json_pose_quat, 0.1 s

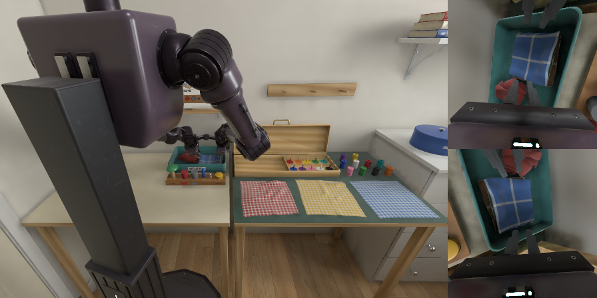R 592 -60 900, 50 27 -82, 81 17 56, 16. L 556 61 898, 58 2 -81, -76 -34 -55, 16. Base. Camera -370 -418 1482, 83 29 -48, 32 -95 -2
{"right": {"position": [0.592, -0.060, 0.900], "rotation": [0.123, 0.584, 0.754, 0.274], "gripper": 0.016}, "left": {"position": [0.556, 0.061, 0.898], "rotation": [0.184, -0.781, 0.546, -0.242], "gripper": 0.016}, "base": [0.000, 0.000, 0.000]}

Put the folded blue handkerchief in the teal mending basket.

{"right": {"position": [0.593, -0.059, 0.899]}, "left": {"position": [0.556, 0.061, 0.897]}}
